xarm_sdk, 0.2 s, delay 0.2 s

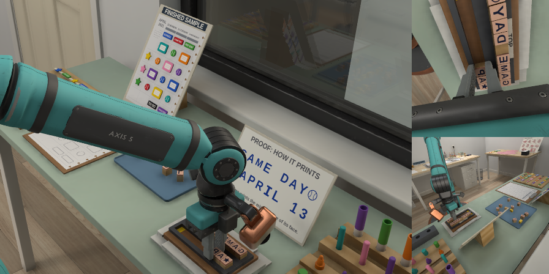R 370 -254 784, 0 0 -100, 96 -29 0, 19. Camera -314 -647 1536, 72 44 -53, 53 -85 2
arm.set_servo_cartesian([370.2, -253.9, 784.3, -179.8, 0.0, 73.2])
arm.set_gripper_position(145)

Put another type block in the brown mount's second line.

arm.set_servo_cartesian([370.2, -254.2, 784.3, -179.9, 0.1, 73.2])
arm.set_gripper_position(261)
